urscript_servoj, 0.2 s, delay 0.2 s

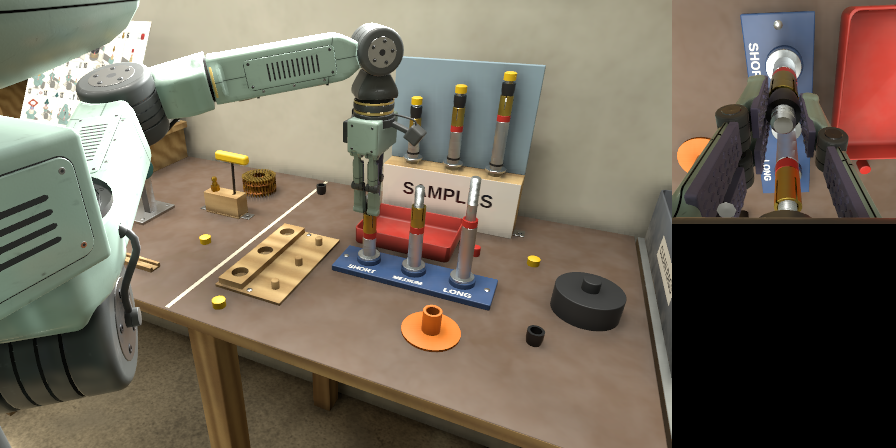R joints -42 104 82 92 76 98 39, 753 -54 893, 0 0 -100, 100 -3 0, 22. Torso joints 573. Base. Camera 66 -329 1236, 79 39 -47, 44 -90 -1
servoj([-0.7275, 1.8101, 1.4233, 1.6061, 1.3250, 1.7084, 0.6887])
rq_move(209)
set_torso([0.573])
set_base([0.000, 0.000, 0.0000])

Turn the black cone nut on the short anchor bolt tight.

servoj([-0.7195, 1.7757, 1.3959, 1.6036, 1.3537, 1.7417, 1.6114])
rq_move(255)
set_torso([0.572])
